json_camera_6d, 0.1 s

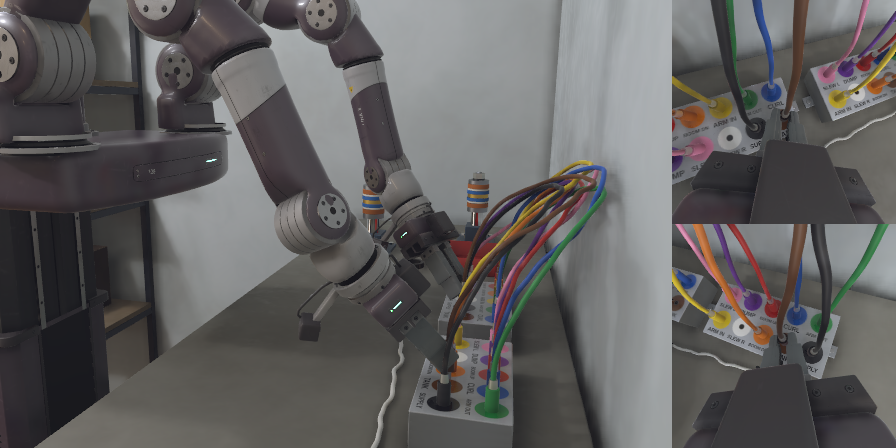R 121 151 702, 65 70 30, 23 19 -95, 12. L 191 99 943, 47 83 -30, -70 14 -70, 12. Base. Camera 1257, 0 -98 -20
{"right": {"position": [0.121, 0.151, 0.702], "rotation": [0.722, -0.691, 0.039, 0.234, 0.191, -0.953], "gripper": 0.012}, "left": {"position": [0.191, 0.099, 0.943], "rotation": [0.536, -0.539, -0.649, -0.703, 0.141, -0.697], "gripper": 0.012}, "base": [0.000, 0.000, 0.000]}

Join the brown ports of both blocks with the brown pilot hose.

{"right": {"position": [0.121, 0.155, 0.703], "rotation": [0.725, -0.687, 0.040, 0.234, 0.192, -0.953], "gripper": 0.000}, "left": {"position": [0.191, 0.103, 0.944], "rotation": [0.536, -0.541, -0.648, -0.702, 0.141, -0.698], "gripper": 0.000}, "base": [0.000, 0.000, 0.000]}
